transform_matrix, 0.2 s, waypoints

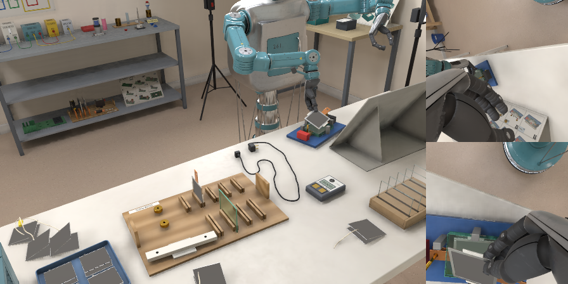R 531 -157 85, 82 -32 -48, -42 24 -87, 0, tips 16 41 125, 25 53 126, 7 54 125. L 499 279 271, 80 -2 -60, 34 84 43, 22, tips 15 -28 124, 24 -65 125, 6 -65 125. Base. Camera 1578 -1217 785, -76 41 -50, 50 86 -6
right matrix: -0.401 -0.418 0.815 0.531 -0.914 0.244 -0.324 -0.157 -0.064 -0.875 -0.480 0.085; gripper: 0.000; thumb: 0.016 0.041 0.125; index: 0.025 0.053 0.126; middle: 0.007 0.054 0.125
left matrix: -0.495 0.341 0.799 0.499 0.548 0.836 -0.017 0.279 -0.674 0.430 -0.601 0.271; gripper: 0.022; thumb: 0.015 -0.028 0.124; index: 0.024 -0.065 0.125; middle: 0.006 -0.065 0.125
base: 0.000 0.000 0.000

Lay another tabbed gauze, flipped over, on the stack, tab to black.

right matrix: -0.401 -0.427 0.810 0.530 -0.913 0.251 -0.320 -0.157 -0.067 -0.868 -0.491 0.073; thumb: 0.019 0.052 0.121; index: 0.023 0.047 0.124; middle: 0.006 0.050 0.123
left thumb: 0.015 -0.029 0.124
